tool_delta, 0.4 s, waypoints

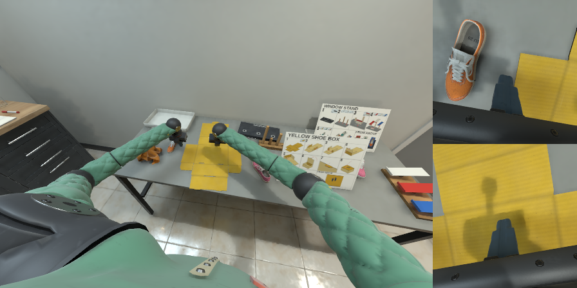R 2 723 717, -9 92 38, 99 10 -2, 0. L -251 734 726, 1 98 19, 99 2 -13, 0. Base. Head 21 45. Camera 1577, 0 71 71, 100 0 0

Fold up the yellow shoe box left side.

R486506539500501500500 L499508532497474506500 B500500501 E499500
